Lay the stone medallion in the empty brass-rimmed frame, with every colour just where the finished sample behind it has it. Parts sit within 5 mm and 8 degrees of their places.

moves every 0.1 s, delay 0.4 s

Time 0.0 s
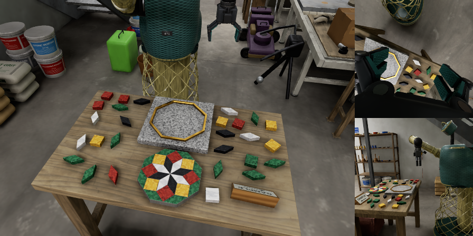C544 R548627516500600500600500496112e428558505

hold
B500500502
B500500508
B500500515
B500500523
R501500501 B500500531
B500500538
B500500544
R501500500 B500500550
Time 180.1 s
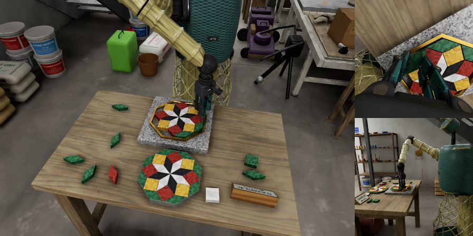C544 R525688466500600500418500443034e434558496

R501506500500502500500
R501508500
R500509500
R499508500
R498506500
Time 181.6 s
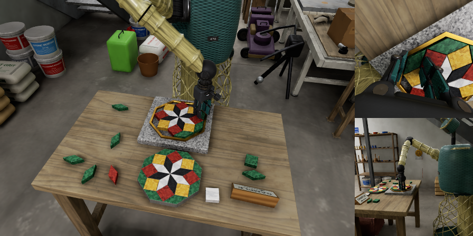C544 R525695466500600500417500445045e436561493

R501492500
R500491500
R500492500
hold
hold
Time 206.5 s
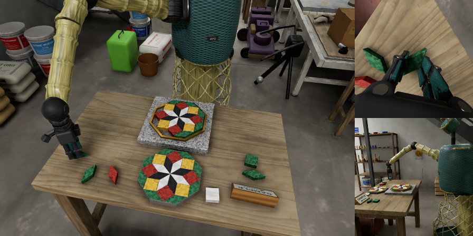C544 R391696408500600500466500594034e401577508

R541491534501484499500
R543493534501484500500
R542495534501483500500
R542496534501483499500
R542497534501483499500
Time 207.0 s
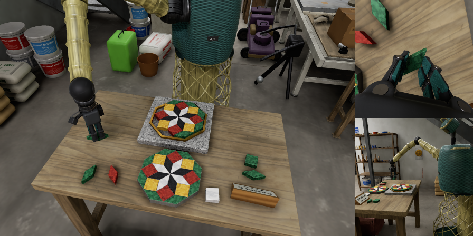C544 R412688425500600500444500583034e400561520

R542497534500483500500
R542498534500483500500
R542498534501483499500e508487504
R542500534501484499500e510488501
R541501534501485500500
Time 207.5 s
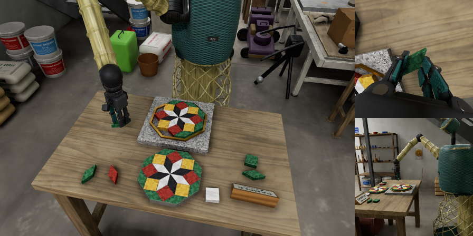C544 R435686444500600500421500561034e402551528

R541501533501486500500
R539501532500488499500
R534502528500490499500
R527503523501492499500
R520503516501495499500
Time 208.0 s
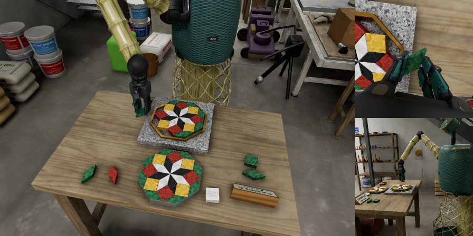C544 R457687463499600500406499534034e408543530

R513502510
R507500505500499500500
hold
hold
hold
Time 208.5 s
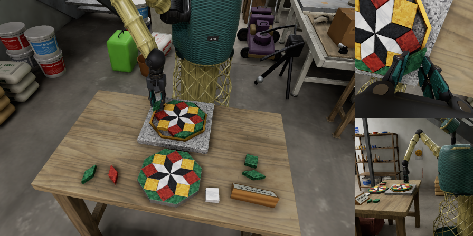C544 R472688475500600500402500519034e415538527

hold
hold
R500503500
R499507500
R500509499
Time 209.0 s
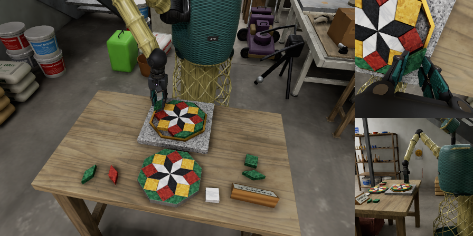C544 R473688476500600500402500519034e416538527

R501509499
R502507500
R503506500
R502505500
R501505500
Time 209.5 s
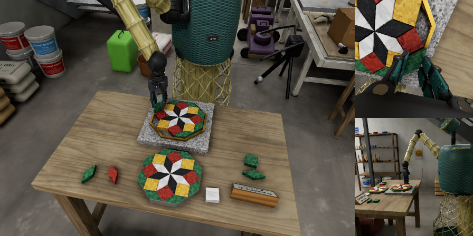C544 R473691476500600501402500519034e417539524

R500503501
R500502501500500500510
R501500500500500500506
R501500500
hold
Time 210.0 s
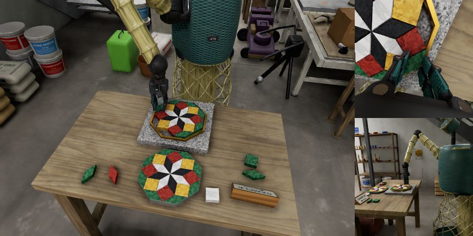C544 R474695476500600500402500519034e419540521

hold
hold
R496495494
R490490486
R481490475500499500500
R473493465500498500513
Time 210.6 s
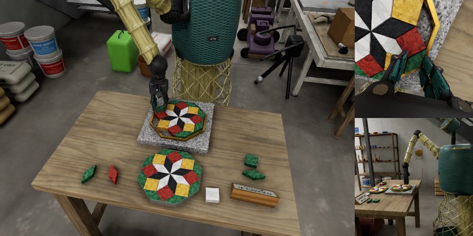C544 R474695476500600500402500519040e419540521

R469496459500498500500
R468498456500498500500
R468499456500498500500
R468500456499498500500
R468500456499497501500
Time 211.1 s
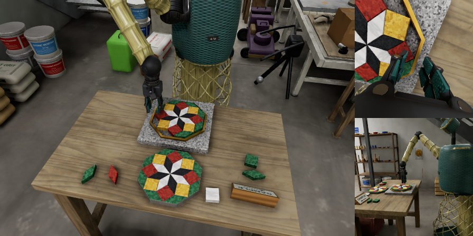C544 R466691465500600501402500517042e411544524

R467501455499497501500
R467501455499497501500e498520486
R467502456500497501500e500520485
R468502456499497500500e501521484
R468502456499497500500e502522482
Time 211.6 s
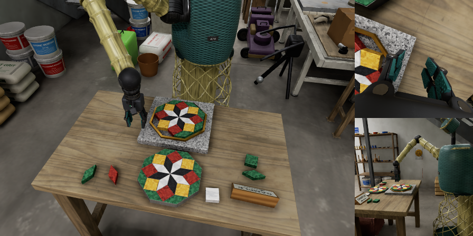C544 R448691441500600501401500513053e402557521

R468502455499497501500
R468504455499498501500
R468505456499498501500
R469505458499498501500
R474505463499498500500
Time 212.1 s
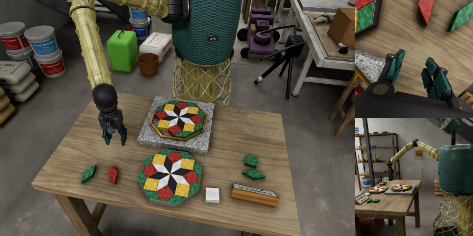C544 R429692416501600501400501507053e402569513

R479505469
R486504478
R491503486
R497501493
R500500498499499501500
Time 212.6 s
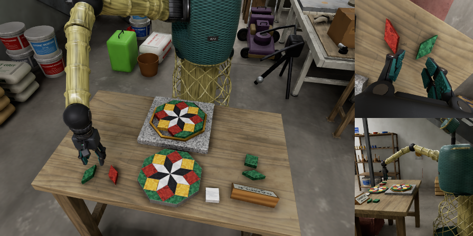C544 R412694393501600502400501503053e406585500

hold
hold
hold
R501504500
R500508500
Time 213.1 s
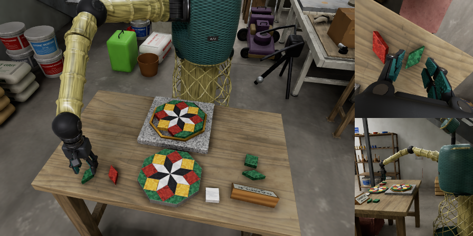C544 R407696386500600501400500502053e409591496

R500512500
R501513500
R501511500
R501508500
R501504500
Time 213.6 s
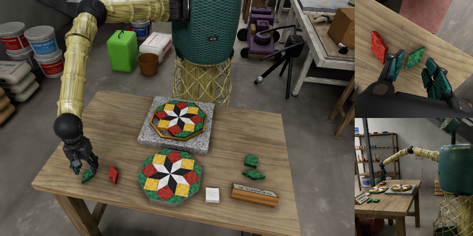C544 R407698386500600501400500502053e409592495

hold
hold
R501500501500501500471
hold
hold
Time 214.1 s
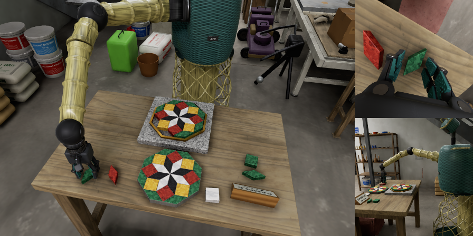C544 R407704385500600501400500502053e410595494

hold
hold
hold
hold
hold
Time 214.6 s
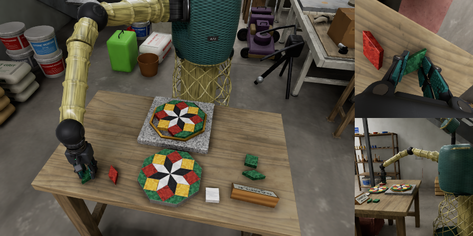C544 R407704385500600501400500503034e410595494

R503490503500499500500
R507481507
R516474517500497500500e494471515
R525474528500494500500
R532477534500492500500
R535482538501491500500
R536487539501490500500
R536490540501489500500
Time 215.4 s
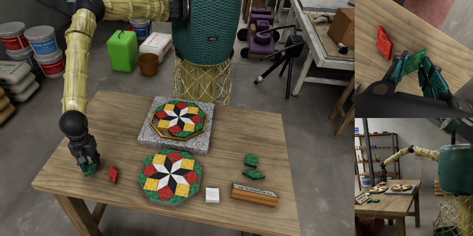C544 R412696391500600500400500499034e408588498

R537492540501488499500
R538493541501488499500
R537495541501488500500e498482515
R537496540501487500500e500483512
R538497540501488499500
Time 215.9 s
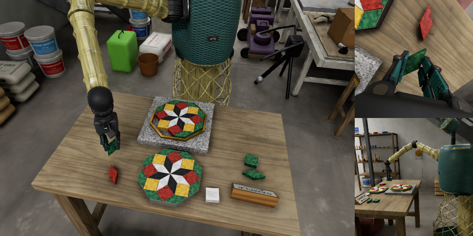C544 R431688412499600499402499480034e402572511

R537498540501488499500
R536500540501489500500
R536501539501490500500
R532502533501492500500
R526501527500494499500
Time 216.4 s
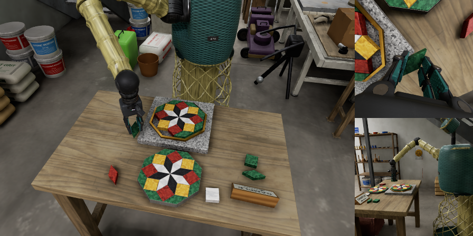C544 R451687434500600500409499458034e400563519

R518502520500497499500
R511502513501498500500
R506501506501499500500
hold
hold
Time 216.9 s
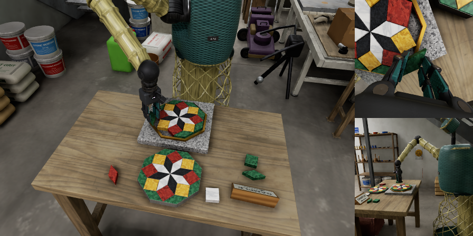C544 R467688452500600500417499445034e402557522

hold
hold
hold
R502502500
R502505500500501500500
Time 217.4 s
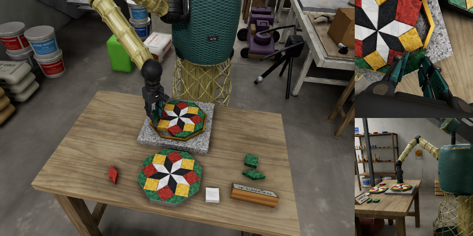C544 R469688455500600500417500444034e403556521

R501508500
R501508501
R502507501
R503506501
R502505501
R501505500
